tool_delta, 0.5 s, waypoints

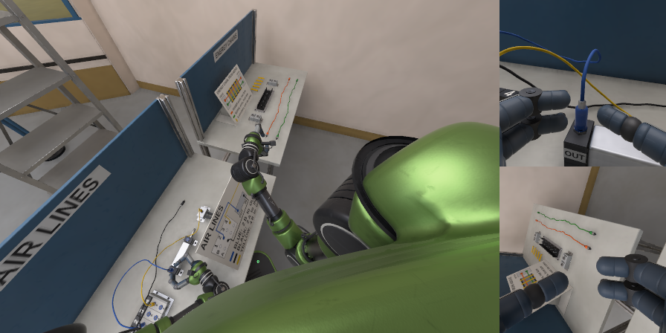R 66 549 501, 42 57 70, 17 71 -68, 24, tips 0 -21 129, 12 20 130, -12 20 131. L -339 860 21, -100 6 7, 8 4 100, 23, tips 0 21 129, 12 -19 130, -12 -20 131. Base. Camera 949, 0 84 55, 100 0 0

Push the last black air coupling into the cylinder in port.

R500500500500500500501t500500500i500500500m500500500 L611481518507484477501i500499500m500500500 B500500500
